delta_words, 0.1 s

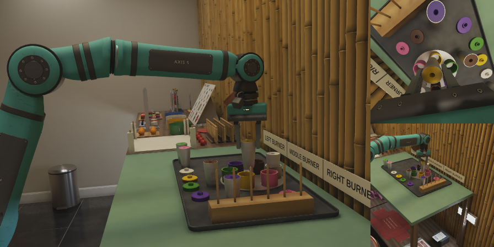R 172 225 965, 0 100 0, -97 0 23, 45. Base. Camera 1168, -1 15 99, 100 6 0

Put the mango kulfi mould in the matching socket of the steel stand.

R left 8 down 8 away 7 tipaway 0 close 5 B500500500
